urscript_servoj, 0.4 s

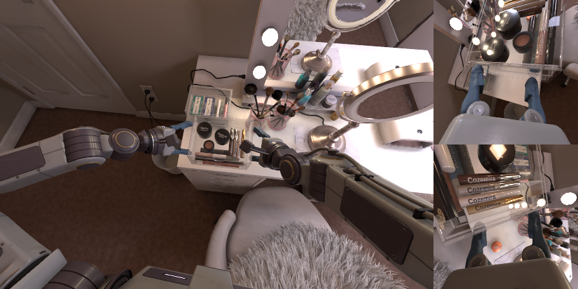R joints 155 -5 12 125 -15 8 94, 418 -70 933, 52 40 -76, 81 5 59, 72. L joints 127 63 47 128 20 0 53, 402 131 933, 47 -66 -59, -81 -5 -58, 72. Torso joints 475. Base. Camera 215 10 1412, 36 6 -93, 17 -98 0
servoj([2.6972, -0.0809, 0.2014, 2.1741, -0.2698, 0.1411, 1.6477]) # right
rq_move(0) # right
servoj([2.2230, 1.1034, 0.8196, 2.2399, 0.3458, 0.0034, 0.9187]) # left
rq_move(0) # left
set_torso([0.475])
set_base([0.000, 0.000, 0.0000])

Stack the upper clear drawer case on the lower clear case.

servoj([2.6947, -0.0828, 0.2115, 2.1680, -0.2792, 0.1416, 1.6458]) # right
servoj([2.2152, 1.0859, 0.8265, 2.2366, 0.3321, 0.0044, 0.9264]) # left
set_base([-0.001, 0.006, -0.0047])
